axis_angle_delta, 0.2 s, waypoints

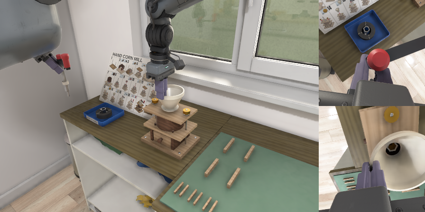R 380 -241 1014, 0 0 -100, 94 -35 0, 5. L 453 239 1044, 23 -52 -82, -91 -42 0, 15. Base. Camera -299 -462 1366, 83 28 -49, 30 -95 -3

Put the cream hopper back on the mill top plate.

right position: 0.0 0.0 -0.3; rotation: -0.18 -0.98 0.00 0.1; gripper: 0.0
left position: 0.0 0.0 0.1; rotation: -1.00 -0.06 0.02 0.2; gripper: 0.0
base: 0.0 0.0 0.0
